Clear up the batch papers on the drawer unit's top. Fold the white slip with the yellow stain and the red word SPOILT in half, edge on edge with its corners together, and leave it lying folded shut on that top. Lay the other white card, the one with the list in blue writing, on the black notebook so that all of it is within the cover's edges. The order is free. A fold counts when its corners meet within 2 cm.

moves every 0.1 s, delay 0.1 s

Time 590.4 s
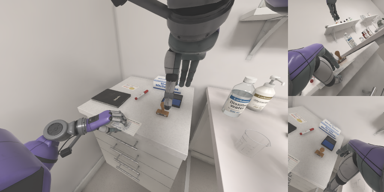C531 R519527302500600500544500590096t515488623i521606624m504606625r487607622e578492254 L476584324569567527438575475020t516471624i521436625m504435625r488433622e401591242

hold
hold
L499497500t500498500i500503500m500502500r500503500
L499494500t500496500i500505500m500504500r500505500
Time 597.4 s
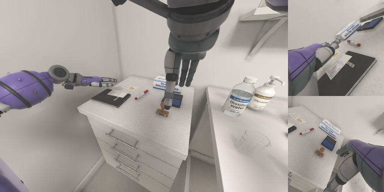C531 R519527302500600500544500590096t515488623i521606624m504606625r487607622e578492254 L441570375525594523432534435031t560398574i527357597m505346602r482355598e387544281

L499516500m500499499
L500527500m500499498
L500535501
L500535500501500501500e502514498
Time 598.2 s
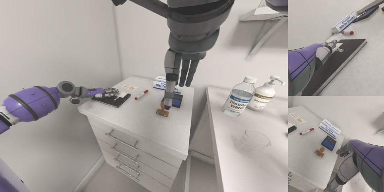C531 R519527302500600500544500590096t515488623i521606624m504606625r487607622e578492254 L441589375524594524432534435028t556396574i527357597m505349605r482355597e388552280

hold
L499501500
L499503500499499499500
L500504500
L500504500
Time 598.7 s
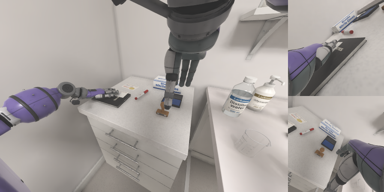C531 R519527302500600500544500590096t515488623i521606624m504606625r487607622e578492254 L440590375525594523433534435028t556396574i527357597m505349605r482355597e388553280

L500503500
L500503499
L500504500
L500504500
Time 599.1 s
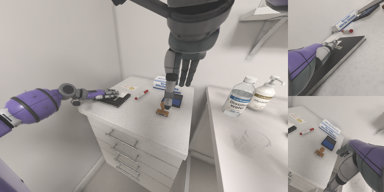C531 R519527302500600500544500590096t515488623i521606624m504606625r487607622e578492254 L440591375525594523433534434028t556396574i527357597m505349605r482355597e388554280

L500503500
L500504500
L500504500m500498497
L500500500m500498497
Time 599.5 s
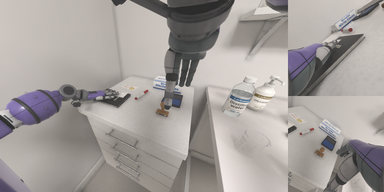C531 R519527302500600500544500590096t515488623i521606624m504606625r487607622e578492254 L440593375525594524433534435028t556396574i527357597m505348604r482355597e389555280

Lm499498497
hold
Lm499497496
Lm500497495
Lm500497495
Lm500497495
L501501500m500497494
L501502500m500497496
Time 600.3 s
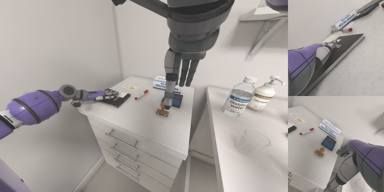C531 R519527302500600500544500590096t515488623i521606624m504606625r487607622e578492254 L440593375525594523433534435028t556396574i527357597m504348604r482355597e389554280

L498502495501501501500m500499499
L493501489m500499498
L489501484500500500500
L488501484m500499498
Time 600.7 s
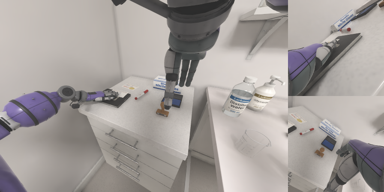C531 R519527302500600500544500590096t515488623i521606624m504606625r487607622e578492254 L439593372524594524432534435029t556396574i527357597m504347603r482355597e387556275

L488501484
L488500484m500498497
L491495488
L496488495m500498496
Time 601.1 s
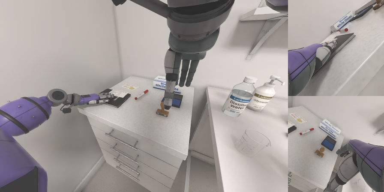C531 R519527302500600500544500590096t515488623i521606624m504606625r487607622e578492254 L433593365525594524432535435029t556396574i527357597m504347603r482355597e385560268

L500481499
L500477500m500498497
L500474500m500497496
L500471501m500497497
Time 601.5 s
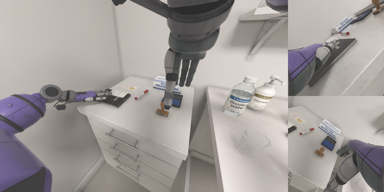C531 R519527302500600500544500590096t515488623i521606624m504606625r487607622e578492254 L433585364525594524432534435028t556396574i527357597m504348604r482355597e384557269

L500474501m500497496
L500479500
L500486500m500500499
Lm500501501
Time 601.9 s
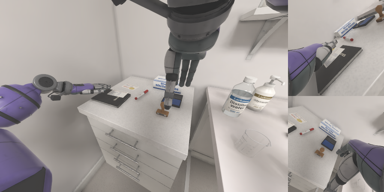C531 R519527302500600500544500590096t515488623i521606624m504606625r487607622e578492254 L433574365524594524432534435029t556396574i527357597m504346601r482355597e384554270

hold
hold
L501501500
L503507504e499494502
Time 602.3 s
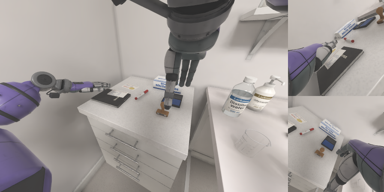C531 R519527302500600500544500590096t515488623i521606624m504606625r487607622e578492254 L433574365525594524432534435029t556396574i527357597m504347602r482355597e384554270

L506514508
L510520512499500501500
L513523515
L513525516
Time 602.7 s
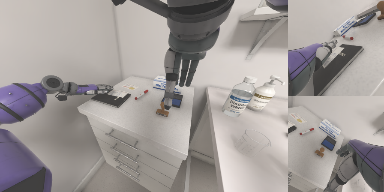C531 R519527302500600500544500590096t515488623i521606624m504606625r487607622e578492254 L437582369524594523432533435029t556396574i527357597m504347602r482355597e385549275

L512525515500500500500
L509521513e506484517
L506515510e506498511
L503507505e504505506
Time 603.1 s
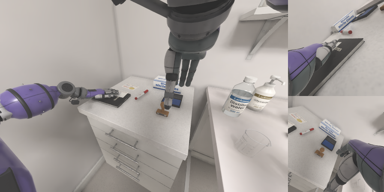C531 R519527302500600500544500590096t515488623i521606624m504606625r487607622e578491254 L441591375523595522432532435029t556396574i527357597m504347602r482355597e387544281

L501502502500500500500e502502503
L500501500
hold
hold
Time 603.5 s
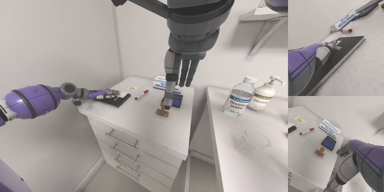C531 R519527302500600500544500590096t515488623i521606624m504606625r487607622e578492254 L441592375523595522432532435029t556396574i527357597m504347602r482355597e387544282

L500501500
L500504500
L500505500
L500505500
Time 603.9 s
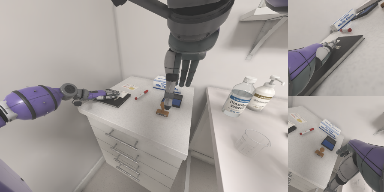C531 R519527302500600500544500590096t515488623i521606624m504606625r487607622e578492254 L441593375523595522432532435029t556396574i527357597m504347602r482355597e387545282

L500505500
L500506500
L500506500500500500500
L500499500
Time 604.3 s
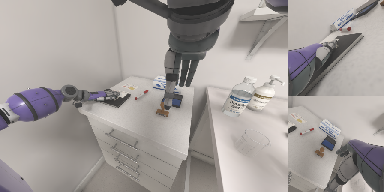C531 R519527302500600500544500590096t515488623i521606624m504606625r487607622e578492254 L441594376524594523432534435030t556396574i527356596m504345600r482354596e388547282

Lr500501501
Lm500502502
hold
Lm500502502
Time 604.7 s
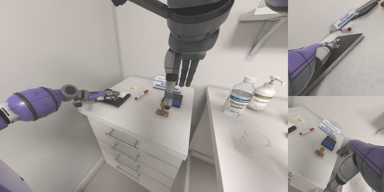C531 R519527302500600500544500590096t515488623i521606624m504606625r487607622e578492254 L441594375524594523432533435029t556396574i527356597m504346601r482355597e388547282

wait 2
L500502500
L500503500
Lm500502503
hold
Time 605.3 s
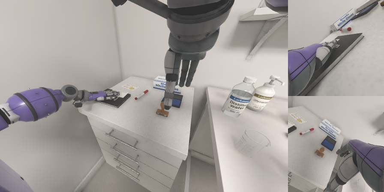C531 R519527302500600500544500590096t515488623i521606624m504606625r487607622e578492254 L441594376524594523432533435030t556396574i527356596m504346601r482355597e388547282

hold
L496502495
L493502490
L494502488
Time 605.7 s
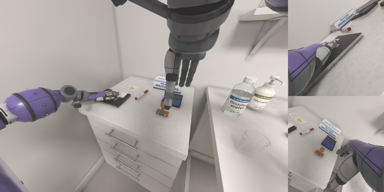C531 R519527302500600500544500590096t515488623i521606624m504606625r487607622e578492254 L440594374524594523432534435030t556396574i527356596m504345601r482355597e386545280

L493501489m501503504e494500488
L493501489i499501501e495504489
L492501489m501504504
L492501489m500506506
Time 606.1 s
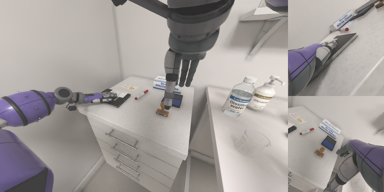C531 R519527302500600500544500590096t515488623i521606624m504606625r487607622e578492254 L437594369524594523432534435030t556396574i526357597m505346601r482355597e384548275

L492502490m500505505
L495502494i501500500m500503503
L498502497
hold
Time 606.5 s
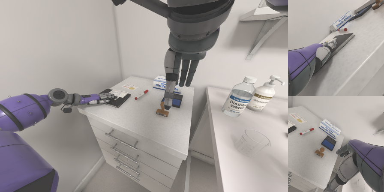C531 R519527302500600500544500590096t515488623i521606624m504606625r487607622e578492254 L435594366524594523432534435029t556396574i527356597m504346601r482355597e383551271

hold
L500496500
L502489503499499500500m500504504
L508485511500496500500
L515484519501493500500m500499499
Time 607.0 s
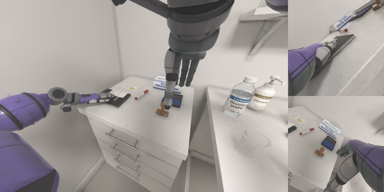C531 R519527302500600500544500590096t515488623i521606624m504606625r487607622e578492254 L436591367524594523433533434028t556396574i527357597m505349605r482355597e384548273

L521485527501490500500m500497497
L525486532501488500500
L526487534501487500500
L524490532502488499500e528452535
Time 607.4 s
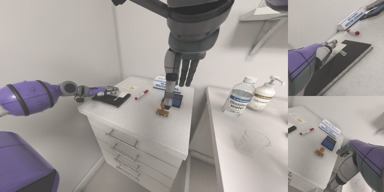C531 R519527302500600500544500590096t515488623i521606624m504606625r487607622e578492254 L445584380520594527444534424029t556396574i527357597m505347602r482355597e390528287

L522490530502489499500e530462530
L522491526501490499500e526481525
L521490526502491499500
L517492523502492499500
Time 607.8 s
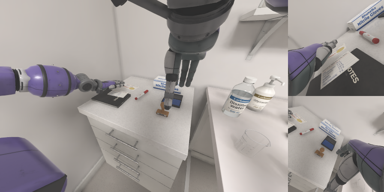C531 R519527302500600500544500590096t515488623i521606624m504606625r487607622e578492254 L455581392516594531457535417029t556396574i527357597m505347602r482355597e402519299

L514493519501493500500
L507496511501495500500
L503498505
hold
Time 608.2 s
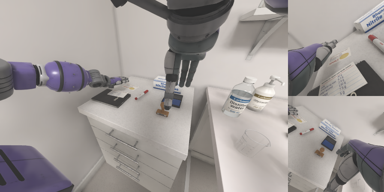C531 R519527302500600500544500590096t515488623i521606624m504606625r487607622e578492254 L460578399514593534465536414029t556396574i527357597m505347602r482355597e406519303

L499500500
hold
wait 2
L499500500
hold
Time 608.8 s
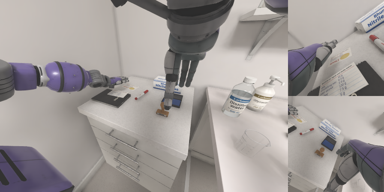C531 R519527302500600500544500590096t515488623i521606624m504606625r487607622e578492254 L460578399514593534465537414029t556396574i527357597m505347602r482355597e406519302

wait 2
Li499502502
Lt502502501i498516512m500508507r500503503
Lt504504502i497540516m500531517r502519513
Lt506505503i497548509m500555514r503543516
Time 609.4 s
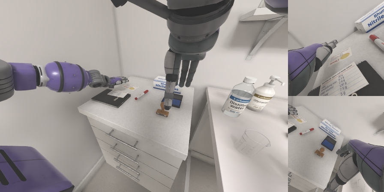C531 R519527302500600500544500590096t515488623i521606624m504606625r487607622e578492254 L460578399514593534465537414016t557397575i525375609m505358611r483361602e406519302

Lt506506504i498541498m500557501r503549507
Lt506505503i499525492r502542497
Lr501523495
Lt502502501m500504497r501511497
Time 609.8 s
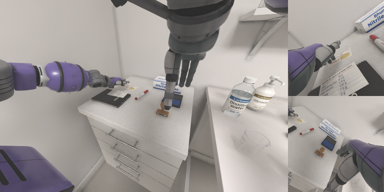C531 R519527302500600500544500590096t515488623i521606624m504606625r487607622e578492254 L460578399514593534465537414000t564403579i523418605m505414612r486416609e406519302

Lr501506497
Lm500506504
Lm500499504
Lm500488502
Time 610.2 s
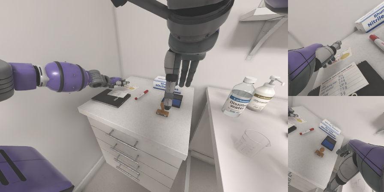C531 R519527302500600500544500590096t515488623i521606624m504606625r487607622e578492254 L460578399514593534465537414000t564404579i523419605m505418615r487422606e406519302

Lm500486502
Lm500486501
Lm500488500
Lm500489500
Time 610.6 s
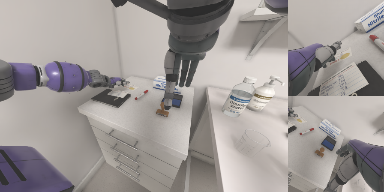C531 R519527302500600500544500590096t515488623i521606624m504606625r487607622e578492254 L460578399514593534465537414000t564404579i523419605m505400616r487422606e406519302

Lm500492501
Lm500495501
Lm500495501
Lm500495501
Lm500495501
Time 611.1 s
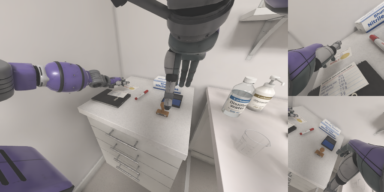C531 R519527302500600500544500590096t515488623i521606624m504606625r487607622e578492254 L460578399514593534465537414000t564404579i523419605m504390617r487422606e406519302

Lm500495501
Lm500495501
Lm500495501
Lm500495500
L501500500m500495500
Lm500495500
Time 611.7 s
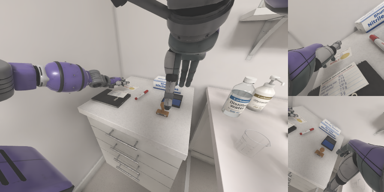C531 R519527302500600500544500590096t515488623i521606624m504606625r487607622e578492254 L460578399514593534465537414000t564404579i523419605m504380619r487422606e406519302

Lm500495500
Lm500495499
Lm500495499
L500505500499501501500m500495499
L500510500m500495499
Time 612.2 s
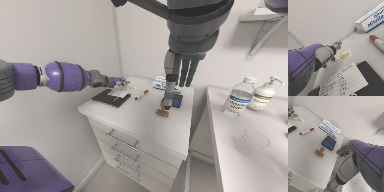C531 R519527302500600500544500590096t515488623i521606624m504606625r487607622e578492254 L460579399514593534465537414000t564404579i523419605m504372618r487422606e406519303

L500515500499502502500m500495499
L499518501498502502500m500495498
L500516501498502502500m500495498
L500512500499501502500m500495498
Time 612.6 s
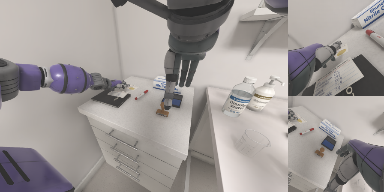C531 R519527302500600500544500590096t515488623i521606624m504606625r487607622e578492254 L460585399512594531461533414000t564404579i523419605m504365616r487422606e409520305

L500506500
hold
hold
hold
